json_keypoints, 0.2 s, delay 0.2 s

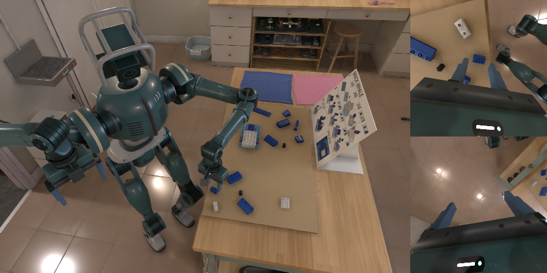R 339 -340 378, 0 0 -100, 0 100 0, 110. L 424 66 62, 0 1 -100, -98 -21 0, 46. Base. Camera 913 -364 1008, -54 45 -71, 68 74 -5
{"right": {"points": [339.3, -340.1, 497.9, 339.3, -405.1, 377.9, 339.4, -275.1, 377.9]}, "left": {"points": [424.0, 65.4, 181.5, 391.6, 59.5, 61.6, 455.9, 73.2, 61.5]}, "base": [0.0, 0.0, 0.000]}

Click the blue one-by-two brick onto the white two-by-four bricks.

{"left": {"points": [421.8, 67.2, 159.3, 389.4, 61.6, 39.3, 453.8, 74.4, 39.3]}, "base": [-0.1, 0.1, 0.000]}
